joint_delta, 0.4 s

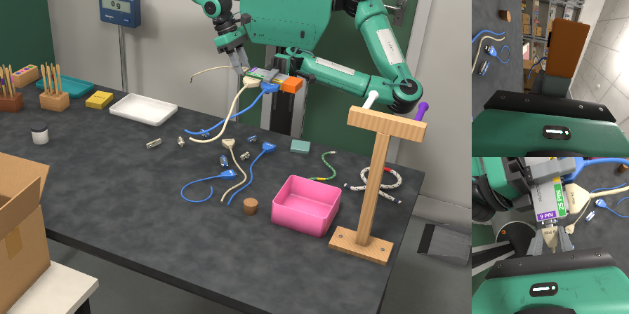R joints 129 37 -127 125 -71 36 0, 487 -64 240, 15 46 -87, 96 -29 1, 32. L joints 54 31 -80 129 -28 -80 -12, 566 29 234, 98 -21 0, 0 -1 100, 26. Torso joints 618. Camera 2146 279 1003, -82 -17 -54, -23 97 4

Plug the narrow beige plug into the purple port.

R502500504500505504500490 L500500500500499500500475
